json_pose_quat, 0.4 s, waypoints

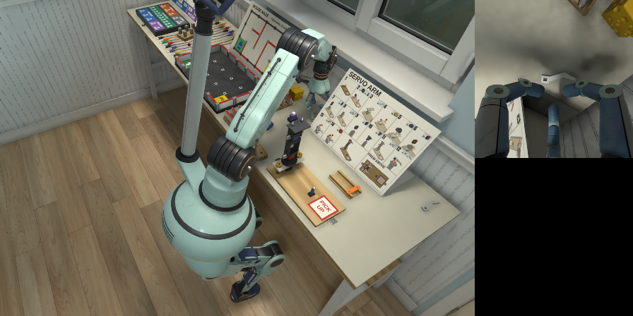R 495 256 815, 1 -7 -100, 98 18 -1, 32, tips 0 -24 133, 21 12 133, -21 12 133. Base. Camera -324 -592 1734, 30 59 -75, 90 -44 2
{"arm": {"position": [0.495, 0.256, 0.815], "rotation": [0.026, 0.641, 0.767, -0.025], "gripper": 0.032, "thumb": [0.000, -0.024, 0.133], "index": [0.021, 0.012, 0.133], "middle": [-0.021, 0.012, 0.133]}, "base": [0.000, 0.000, 0.000]}

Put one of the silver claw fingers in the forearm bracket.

{"arm": {"position": [0.505, 0.258, 0.789], "rotation": [-0.005, 0.673, 0.740, 0.008], "thumb": [0.000, -0.025, 0.133], "index": [0.020, 0.012, 0.133], "middle": [-0.020, 0.012, 0.132]}}
